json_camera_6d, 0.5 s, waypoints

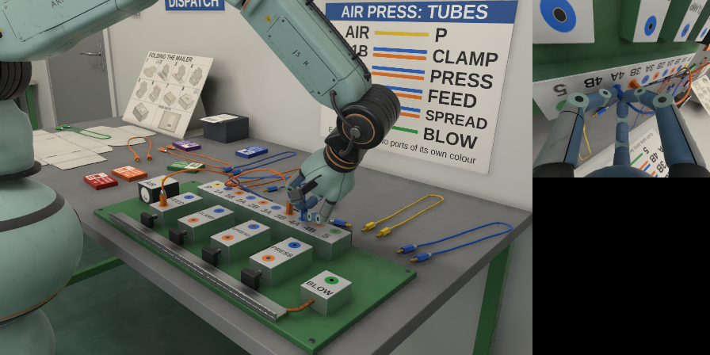R 75 56 859, -29 57 77, -24 -82 52, 10, tips 0 -15 147, 9 7 143, -9 8 143. Base. Camera 406, 0 -94 -34
{"arm": {"position": [0.075, 0.056, 0.859], "rotation": [-0.927, 0.029, -0.373, -0.236, -0.819, 0.522], "gripper": 0.010, "thumb": [0.000, -0.015, 0.147], "index": [0.009, 0.007, 0.143], "middle": [-0.009, 0.008, 0.143]}, "base": [0.000, 0.000, 0.000]}

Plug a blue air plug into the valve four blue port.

{"arm": {"position": [0.074, 0.055, 0.860], "rotation": [-0.925, 0.025, -0.379, -0.236, -0.820, 0.522], "gripper": 0.026, "thumb": [0.000, -0.020, 0.147], "index": [0.021, 0.010, 0.148], "middle": [-0.021, 0.010, 0.148]}, "base": [0.000, 0.000, 0.000]}
